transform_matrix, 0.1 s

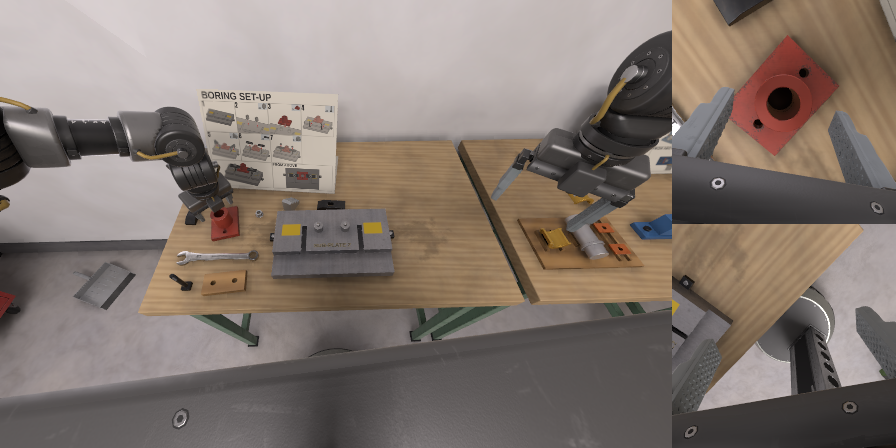R 334 -373 313, 1 0 -100, -64 -77 -1, 110. L 581 283 89, 27 21 -94, 62 -79 0, 78. Base. Camera 121 -8 639, 55 -6 -83, -12 -99 0
right matrix: 0.766 -0.643 0.006 0.334 -0.643 -0.766 0.002 -0.373 0.004 -0.005 -1.000 0.313; gripper: 0.110
left matrix: 0.739 0.617 0.270 0.581 0.580 -0.787 0.209 0.283 0.341 0.002 -0.940 0.089; gripper: 0.078
base: 0.000 0.000 0.000

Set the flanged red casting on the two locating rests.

right matrix: 0.766 -0.643 0.006 0.334 -0.643 -0.766 0.001 -0.373 0.003 -0.005 -1.000 0.313
left matrix: 0.740 0.616 0.270 0.582 0.579 -0.788 0.209 0.283 0.341 0.001 -0.940 0.079
